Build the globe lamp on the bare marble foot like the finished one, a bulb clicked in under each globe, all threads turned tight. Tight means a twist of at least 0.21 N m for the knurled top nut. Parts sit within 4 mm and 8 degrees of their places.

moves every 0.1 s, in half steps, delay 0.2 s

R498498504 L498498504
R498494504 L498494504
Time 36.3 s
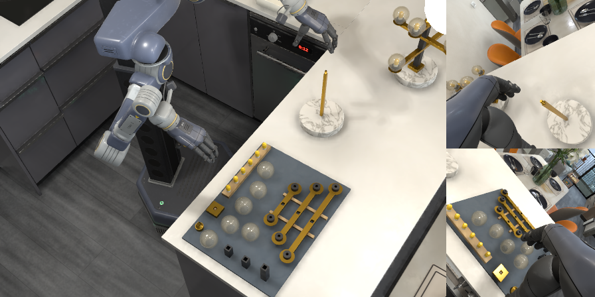C553 R454839502500600500596500471096t515488623i521606624m504606625r487607622l472604602e385850514 L547818584500600500404500529096t515512623i521394624m504394625r487393622l472396602e519799664

R500480503e502482499 L498482504e500484497
R498464501e502466499 L497464502e502466499
R497452502e502454499 L497452502e499454498
R498448504e502452496 L498448504e498454497
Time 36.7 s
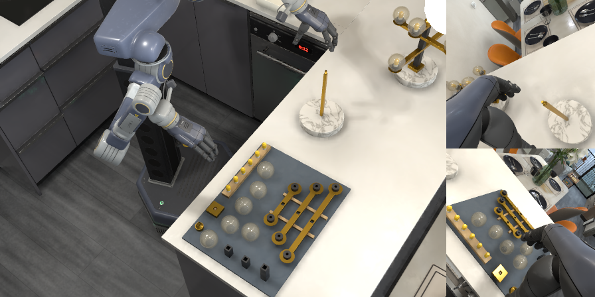C553 R454836502500600500596500471096t515488623i521606624m504606625r487607622l472604602e385849514 L547815584500600500404500529096t515512623i521394624m504394625r487393622l472396602e519797664

R498450504e502452496 L500452503e499458496
R500456503e502458499 L500456503e500460497
R500456503e502458499 L500456503e499458498
R498460504e500462500 L498460504e500460500
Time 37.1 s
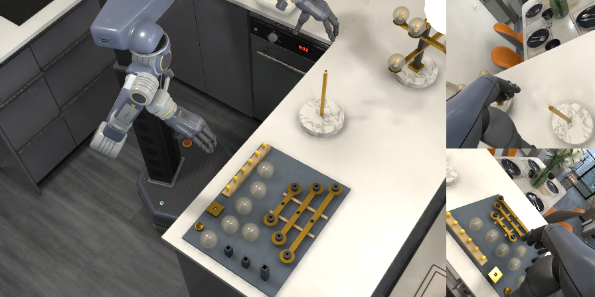C553 R454826502500600500596500471096t515488623i521606624m504606625r487607622l472604602e385838514 L547805584500600500404500529096t515512623i521394624m504394625r487393622l472396602e519787663

R497466502e500466503 L498466504e501464502
R497478502e499478506 L498478504e504474502
hold
hold
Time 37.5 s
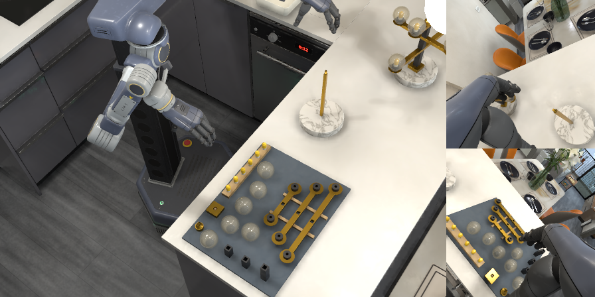C553 R454818501500600500596500471096t515488623i521606624m504606625r487607622l472604602e385830514 L547797584500600500404500529096t515512623i521394624m504394625r487393622l472396602e519779664

hold
R500496503
hold
hold
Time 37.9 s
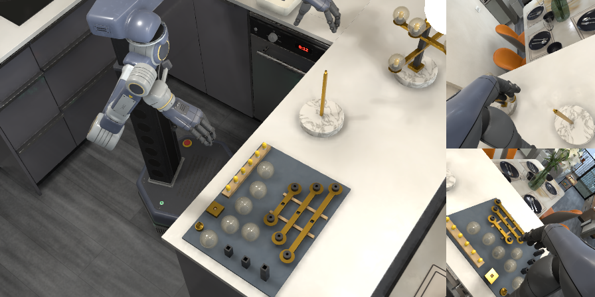C553 R454818501500600500596500471096t515488623i521606624m504606625r487607622l472604602e385829514 L548797584500600500404500529096t515512623i521394624m504394625r487393622l472396602e519777664

Li498500500m500512501r500507501l500501501
Li496500500m500543488r500533498l502518507
Li495500500m501558464r502561474l505549500
Lm502541455r502553453l507561474
Li498500500m502517467r504527453l505541452
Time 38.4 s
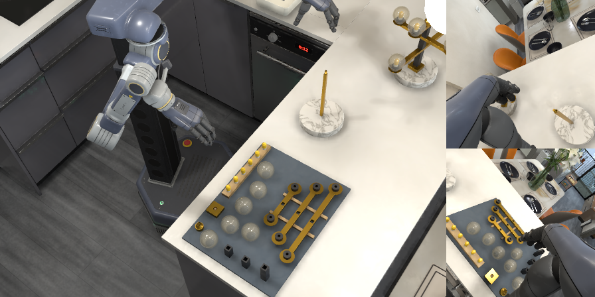C553 R454818502500600500596500471096t515488623i521606624m504606625r487607622l472604602e385829514 L547796584500600500404500529093t515512623i519394624m504414624r487407623l472401605e519777664

Lm501504487l503514463
Lm500502493r500501492l500500484
Lr500500498l500499496
R507490512500498500500 L501508504496500501500t500493501i500507501m500500497r500500496l500499496
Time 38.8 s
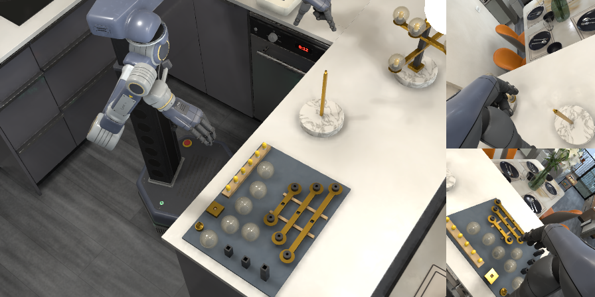C553 R454818502500600500596500471096t515488623i521606624m504606625r487607622l472604602e385829514 L547796584500600500404500529072t515512623i515395624m506456578r490460570l479462564e519777664

R524476532500492500500 L509528505488500504500t500488502i500511502
R542462551499488498500 L520548507481500505500t500487501i500513501
R554452564499484498500e521432469 L527564509475498507500t500488500i500513500
R553452563500484500500e518424471 L527570509469498509500t500490500i500511500
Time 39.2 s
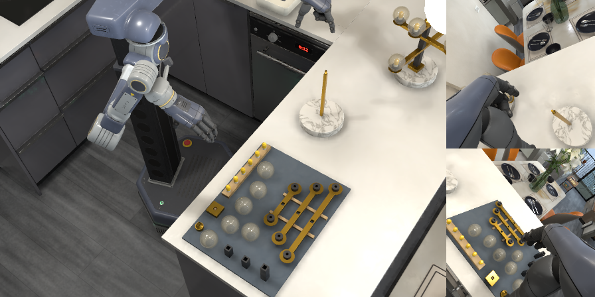C553 R456815504500600500596500473096t515488623i521606624m504606625r487607622l472604602e387826512 L548799584498600496404500529061t515505624i515402625m506457574r490460566l478461560e520780666

R540460552500488500500e523440477 L526570508469500509500t500496500i500505500
R525474536500492500500e517458487 L523564507472500506500t500495500i500503500
R511488517e505482494 L518554504476498505500
Re499496498 L511538504482500503500
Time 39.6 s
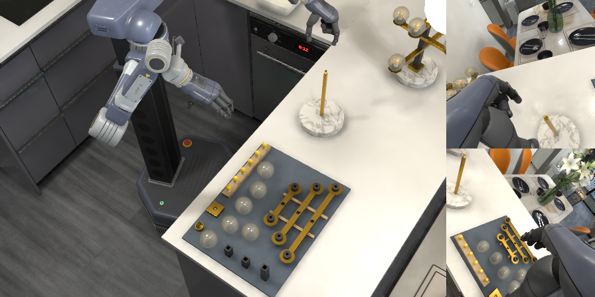C553 R467806516500600500599500484096t515488623i521606624m504606625r487607622l472604602e392812506 L555814584492597476404500529041t515492625i515416626m506456574r490460566l478461559e524796676

L504518502491500502500t500495500i500508500m500500499
Lt500499500i500501500m501500500
Lm500500501
L498498504
